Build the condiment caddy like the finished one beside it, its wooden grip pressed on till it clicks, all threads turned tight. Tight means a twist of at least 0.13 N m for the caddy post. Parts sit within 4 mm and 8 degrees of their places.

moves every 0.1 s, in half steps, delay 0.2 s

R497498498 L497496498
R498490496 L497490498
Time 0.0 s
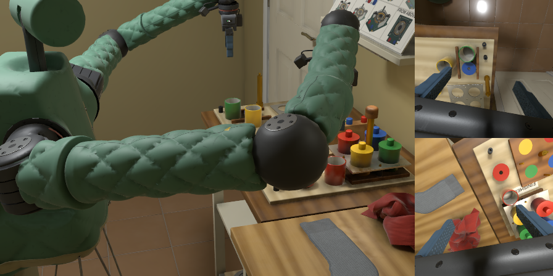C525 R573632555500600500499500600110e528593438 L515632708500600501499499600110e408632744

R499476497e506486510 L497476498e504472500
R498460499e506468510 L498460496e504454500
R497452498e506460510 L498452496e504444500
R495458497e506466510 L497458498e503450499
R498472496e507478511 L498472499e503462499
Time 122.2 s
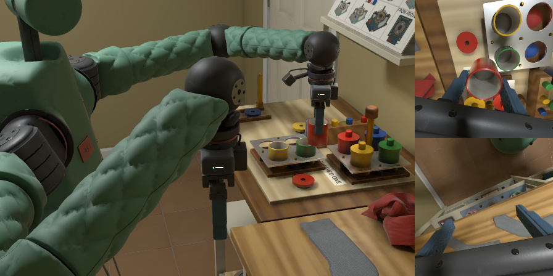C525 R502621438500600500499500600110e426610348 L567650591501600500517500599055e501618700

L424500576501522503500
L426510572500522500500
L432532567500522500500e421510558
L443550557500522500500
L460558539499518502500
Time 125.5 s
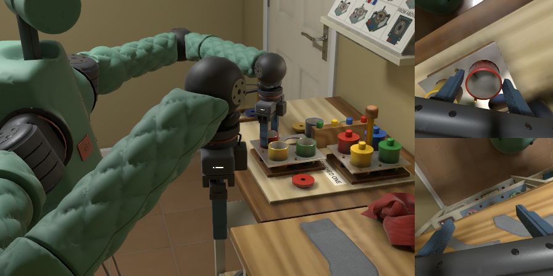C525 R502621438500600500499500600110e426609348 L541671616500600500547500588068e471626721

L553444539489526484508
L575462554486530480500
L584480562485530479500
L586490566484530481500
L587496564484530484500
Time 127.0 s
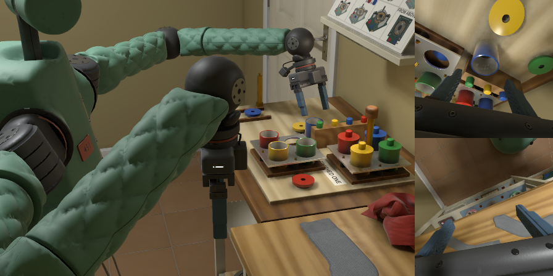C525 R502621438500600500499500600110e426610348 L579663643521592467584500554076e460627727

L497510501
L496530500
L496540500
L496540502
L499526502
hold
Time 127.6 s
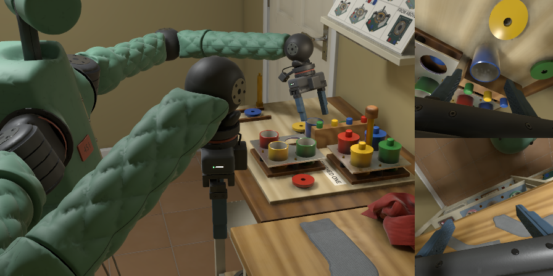C525 R502621438500600500499500600110e426610348 L579670643521592467584500554076e459629727

hold
L497498501500500500475
hold
hold
hold
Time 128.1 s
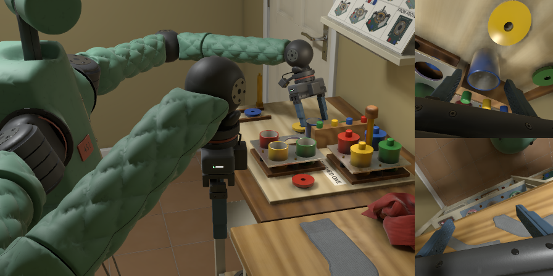C525 R502621438500600500499500600110e426610348 L579673643521592467584500554059e459630727

L498498499500500500494
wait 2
L486470508
L473442514
L453426512
L438430498
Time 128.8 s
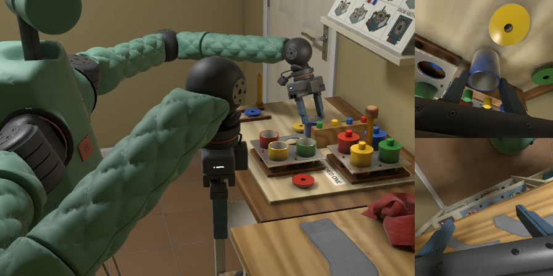C525 R503621438500600500499500600110e426610348 L577669644521592468584500554055e459629728

L433450471500492500500
L439474447499484502500e491490504
L457494444499474502500e503494499
L473500451500468500500e511494497
L485504451500464500500e527502490
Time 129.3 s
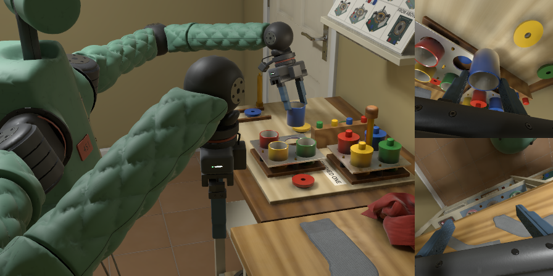C525 R502621438500600500499500600110e425609348 L562657638524592469580500560055e450624731

L491502445500466500500
L499504439500478500500
L504506442
L504510463
L501512487498500499500
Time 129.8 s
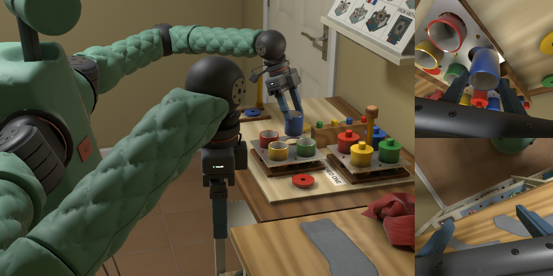C525 R502621438500600500499500600110e426610348 L561659622531592477561500579055e459625728

hold
L496500502
hold
hold
L497510501
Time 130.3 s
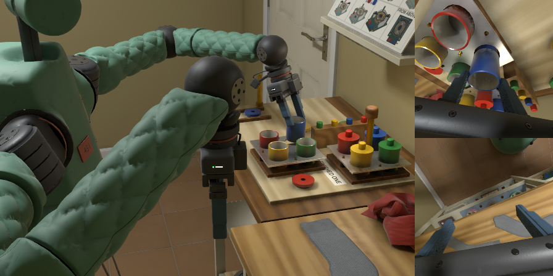C525 R502621438500600500499500600110e426610348 L561661621531592476561500579055e460626727

L497522501
L496528502
L496526502
L497522501
L497516501500500500513
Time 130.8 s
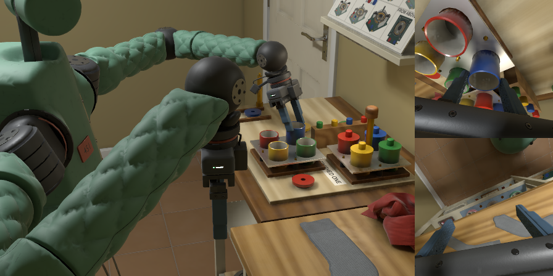C525 R502621438500600500499500600110e426610348 L561667621531592476561500579055e459628727

L499510502
hold
hold
hold
hold
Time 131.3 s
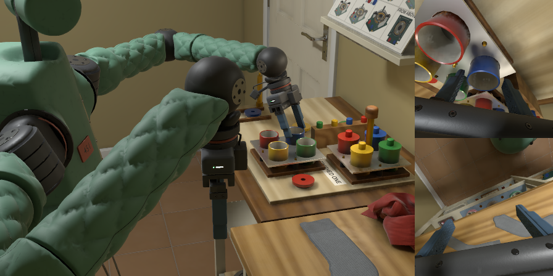C525 R502621438500600500499500600110e426610348 L561670621531592476561500579068e459629727

L499466502501498503500
L499436509504496505500
L506434536509494512500e522476490
L515448565515490518512e517474494
L521482585514490520500e513486494
L524512596514490520500e507500497
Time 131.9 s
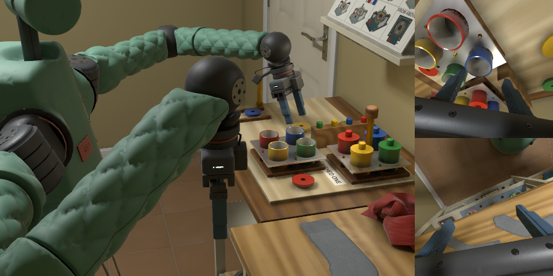C525 R502621438500600500499500600110e426609348 L563658628524595483557500582068e462624727

L526530597512490519500e507502497
L526532600512490519500
L525534594513490517500
L521538585511490516500
L514544562508494514500
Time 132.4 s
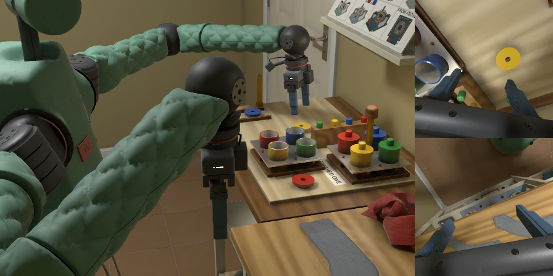C525 R502621438500600500499500600110e426610348 L570665653508600495550500587080e461624727

L507544535505496510500
L501530514504498505500
L498510503
hold
hold
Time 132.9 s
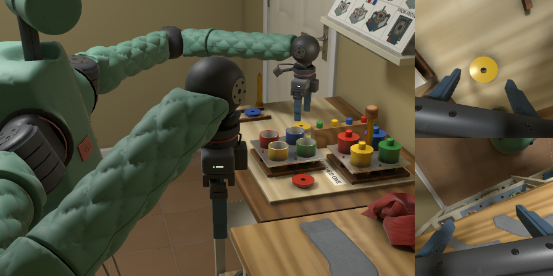C525 R502621438500600500499500600110e426610348 L572674662500600500547501588080e463626726

hold
hold
L498526499
L497552498
L496556500e508512495
L497540501
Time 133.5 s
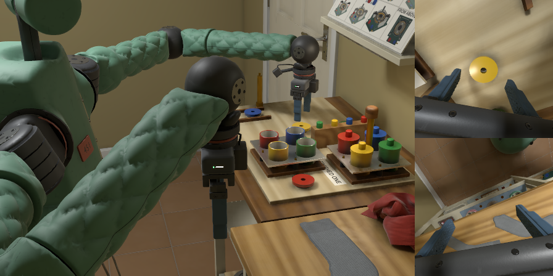C525 R502621438500600500499500600110e426610348 L572677662500600500547500588080e462628726

L499518502
L497506501
hold
L498496499500500500471
hold
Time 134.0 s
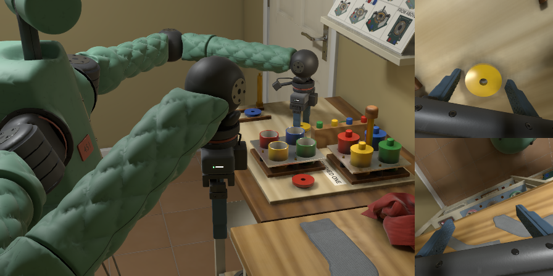C525 R502621438500600500499500600110e426610348 L572685662500600500547500588080e462628726

L498498499
hold
hold
hold
L497464498501500498490
L493428491
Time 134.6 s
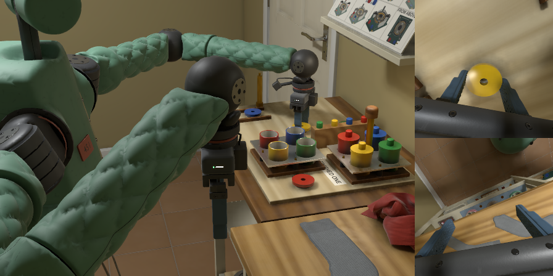C525 R502621438500600500499500600110e426610348 L572685662500600500547500588058e462628726

L489404472499500497500
L479406450
L469420428498500496500e526482488
L463438410e529482487
L459460401497500498500
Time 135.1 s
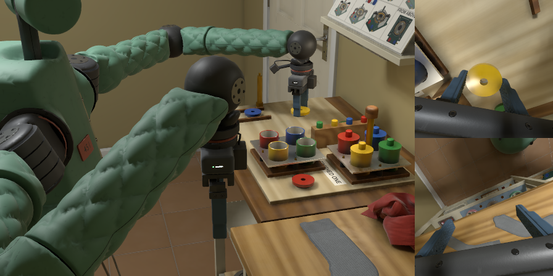C525 R502621438500600500499500600110e426610348 L568665652502600499547499589058e464624725

L457476397497500498500
L457486397
L457490397499500497500
L454494393498500496500e551502470
L455496396e552500468
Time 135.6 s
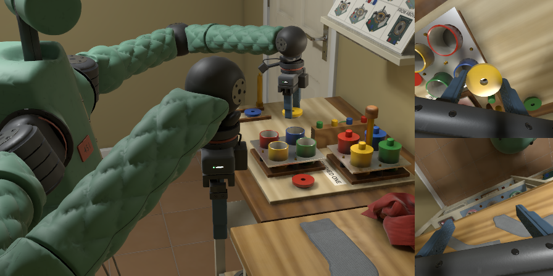C525 R502621438500600500499500600110e426610348 L558659628505600498546500589058e470623722

L454500393497500498500e558504462
L459506398
L466522421498500499500
L479528453499500497500
L487522478
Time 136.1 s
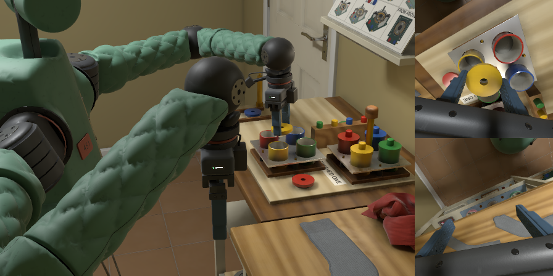C525 R502621438500600500499500600110e425609348 L547661599507600497546500589058e486624712

L496506495498500499500
hold
hold
hold
hold
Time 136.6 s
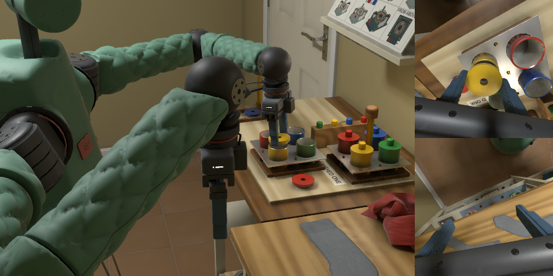C525 R502621438500600500499500600110e425609348 L546664596508600496546500589058e487626711

L498502503
L498506503
L498508503
L497508501
L496506502
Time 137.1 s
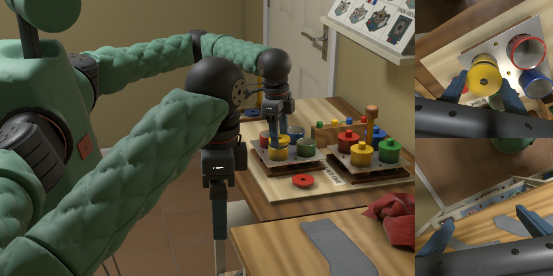C525 R502621438500600500499500600110e425609348 L546665596508600496546500589058e487626711

L493502503
L492500505499500502500
hold
L496500502503500507500
L496500502505500510500
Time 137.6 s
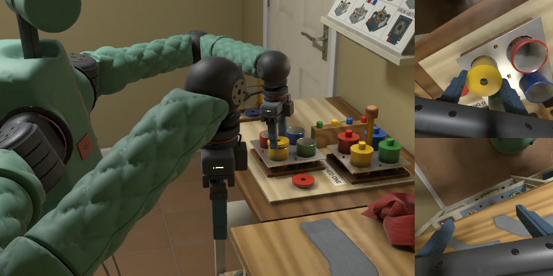C525 R502621438500600500499500600110e425609348 L545666597507600496546500589058e486627712

L499502502505500510500
L500502500505500508500
L499500502
hold
L498498503500500500500
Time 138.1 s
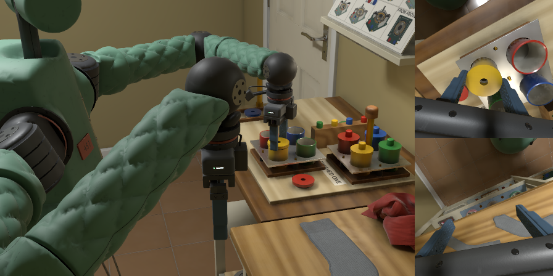C525 R502621438500600500499500600110e425609348 L545667596500600500546500589058e490627709

hold
hold
L500500500
L500502500500500500515
hold
hold
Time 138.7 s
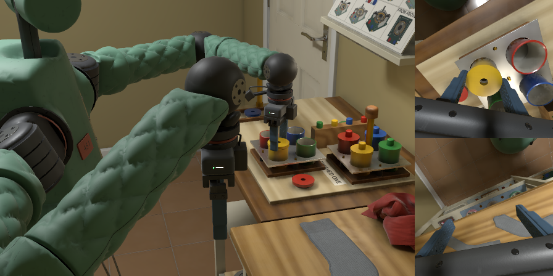C525 R502621438500600500499500600110e425609348 L545668596500600500546500589058e490627709

L496498502
L496494502
L500472500500502500500
L504450493500504500500
L519450469498508499500
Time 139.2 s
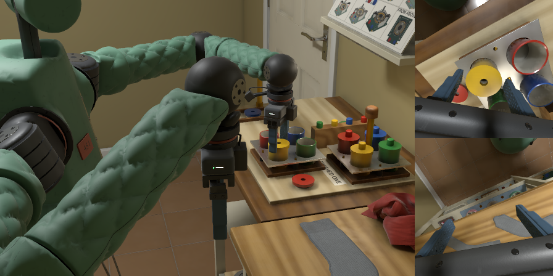C525 R502621438500600500499500600110e425609348 L545668596500600500546500589073e490627709

L534468443500512500507
L543494428500514500500e572500431
L544518426500514500500e567508431
L540538438498512499500e553518439
Re509502501 L532552447498512499500
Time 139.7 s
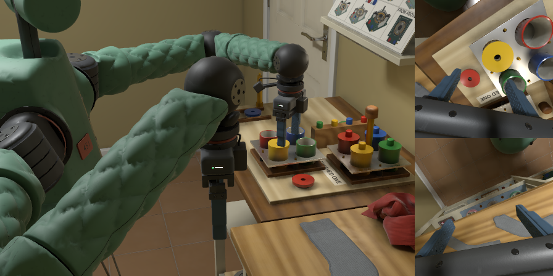C525 R502621438500600500499500600110e425608348 L553660584500600500554500584080e504625696

L519552469499510497500
L506550487
L501526498
L497508501500500500500
hold
